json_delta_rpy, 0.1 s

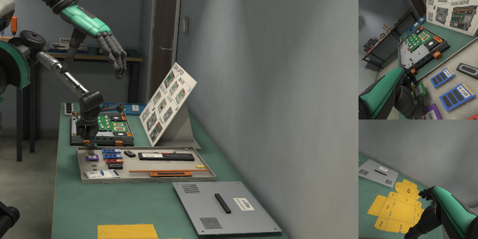R 438 -196 444, 0 0 -100, 100 0 0, 96, tips 15 -12 123, 21 106 124, 4 106 125, -13 107 122, -28 104 102. L 292 466 33, 0 0 -100, 30 -95 0, 20, tips 17 -22 107, 17 -70 108, 7 -44 66, -10 -41 59, -22 -41 53. Base. Camera 681 -1266 658, -5 96 -27, 99 7 8

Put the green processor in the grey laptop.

{"left": {"position": {"x": 1.7, "y": 16.2, "z": 8.3}, "rotation": {"roll": 0.0, "pitch": 0.0, "yaw": -0.2}, "grip": 0.05, "middle": {"middle_x": 0.0, "middle_y": -0.6, "middle_z": -1.0}}}
